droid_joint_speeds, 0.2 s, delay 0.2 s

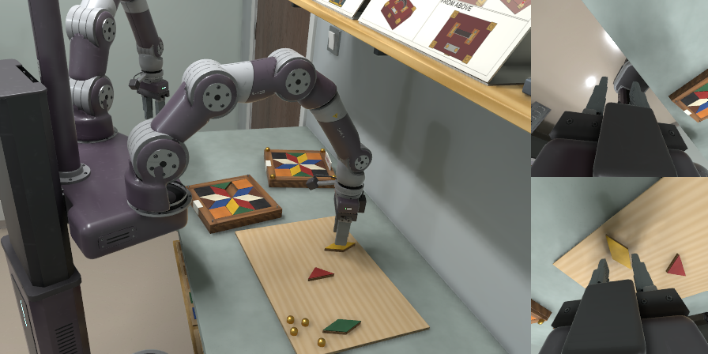R joints 17 41 30 74 1 36 24, 491 -317 50, 0 1 -100, -66 -75 -1, 43. L joints 35 17 15 120 1 28 -19, 325 369 160, 1 0 -100, 30 -95 1, 42. Torso joints 773. Base. Camera -314 -972 756, 56 67 -48, 79 -61 6

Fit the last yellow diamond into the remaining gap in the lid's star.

[0.00, 0.03, 0.00, -0.01, 0.00, -0.01, 0.00, 0.54, 0.00, 0.00, 0.00, 0.00, 0.00, 0.00, 0.00, 0.55, 0.000, 0.000, 0.000, 0.00]
